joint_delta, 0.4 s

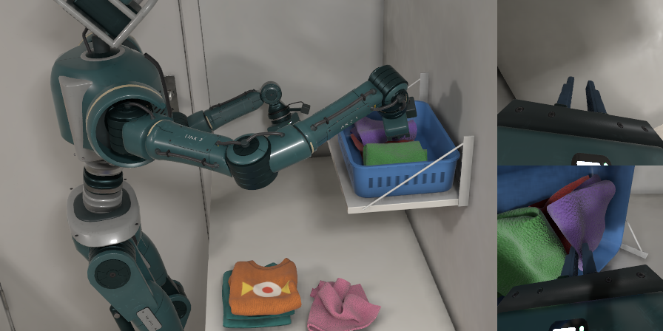R joints 88 55 -68 67 107 -78 -150, 611 -333 1169, 39 52 -77, 19 77 61, 9. L joints 27 11 -11 84 29 -92 -36, 543 180 868, 24 -28 -93, -75 -66 0, 24. Torso joints 467. Base. Camera -25 -1564 1845, 20 85 -48, 96 -27 -8

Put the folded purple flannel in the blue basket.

R491505499510494511498496 B500500500
